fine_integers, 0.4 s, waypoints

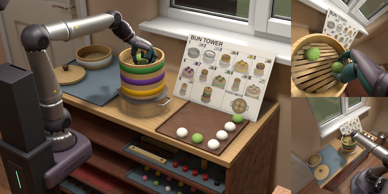R 462 -133 239, -6 -6 -100, 71 -71 0, 36, tips 15 20 125, 24 70 125, 6 71 125, -10 41 59, -22 41 53. Base. Camera -808 -1115 1045, 68 52 -52, 59 -81 -5
46189,-13346,23898,28690,11869,-1224,3562,1504,1989,12456,2419,7039,12517,579,7062,12499,-1032,4124,5887,-2185,4053,5321,0,0,0

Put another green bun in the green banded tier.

46155,-13305,22089,28684,11870,-1208,2111,1557,2458,12362,2362,6770,12480,581,6935,12417,-998,4091,5952,-2133,4051,5359,-5,-12,0
